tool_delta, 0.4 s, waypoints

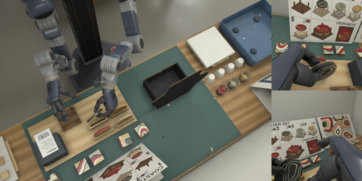R -246 1000 299, 62 66 -42, -25 -34 -91, 96, tips 15 -12 123, 24 105 124, 6 106 125, -10 40 67, -21 39 59. L -137 1043 292, -63 71 -31, -66 -28 70, 4, tips 16 -38 124, 23 -58 125, 7 -57 125, -10 -42 56, -22 -42 51. Base. Camera 1211, 3 93 36, 100 -3 0

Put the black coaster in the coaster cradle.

R523486514500499500500t500500500i500500500m499500500r500500500l500500500 L503507489493520472496t501485494i500508497m499509496r499499499l501501501 B500500500
